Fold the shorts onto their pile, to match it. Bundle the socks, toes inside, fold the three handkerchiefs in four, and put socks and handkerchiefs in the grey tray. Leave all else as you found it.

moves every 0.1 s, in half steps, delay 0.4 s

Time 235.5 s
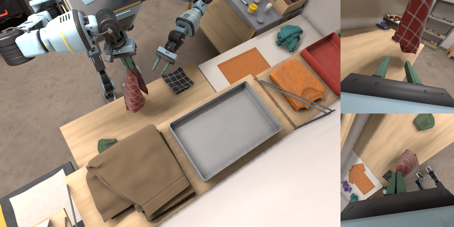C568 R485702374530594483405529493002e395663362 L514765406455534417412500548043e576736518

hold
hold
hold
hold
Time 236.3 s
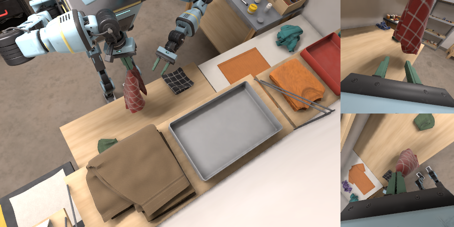C568 R485702374530594483405529493002e395663362 L514765406455534417412500548043e576736518

hold
hold
hold
hold
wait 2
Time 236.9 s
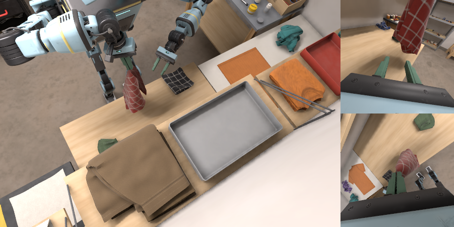C568 R485702374530594483405529493002e395663362 L514765406455534417412500548043e576736518

hold
hold
hold
hold
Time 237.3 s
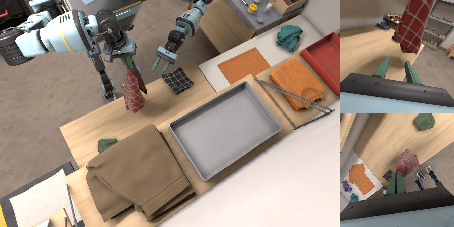C568 R485702374530594483405529493002e395663362 L514765406455534417412500548043e576736518

hold
hold
hold
hold
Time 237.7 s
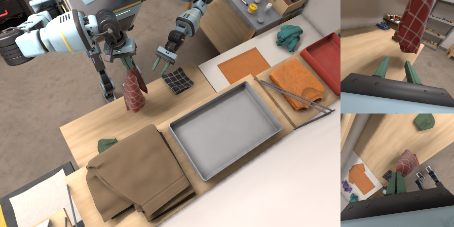C568 R485702374530594483405529493002e395663362 L514765406455534417412500548043e576736518

L499500494499508502500
L503498488498514503500
L500496486497514505500
L493498488497514505500
L501500491497510501500
L513500492498504499500
L507500490499506502500
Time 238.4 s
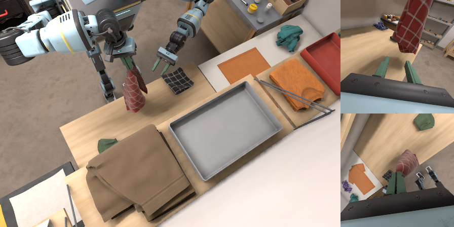C568 R485702374530594483405529493002e395663362 L514765406451533419414499551043e578732515

L499498490498508503500e507436445
L505500492499508502500e504436450
L512502489497512501500e498434441
L515500481496522502500e492438428
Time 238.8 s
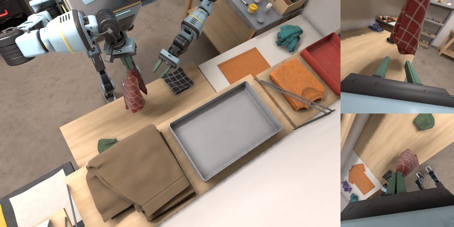C568 R485702374530594483405529493002e395663362 L515765403444530423419499558043e582720507

L511496476495530504500e487452422
L509500475496534507500e487474429
L509498475495532508500e484494432
L508498477493532507500e484506440
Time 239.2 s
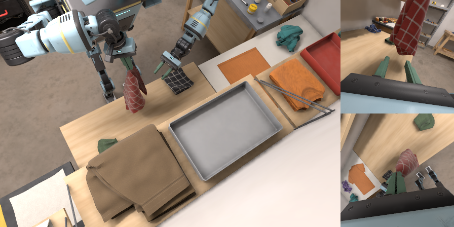C568 R485702374530594483405529493002e395663362 L517765401438528426423499564043e583706495

L505496477494532506500e484516444
L505500477496532507500e485528450
L505500477496532507500e482530447
L501500477498532506500e477530444
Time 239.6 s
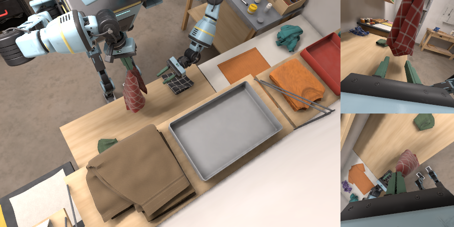C568 R485702373530594483404529493002e395663362 L519764395421522442441499581043e580699479

L498496475499532504500e473536442
R500500500 L492500476499532504500e469544441
L489500473498532506500e461546439
L487498472498534506500e452548438
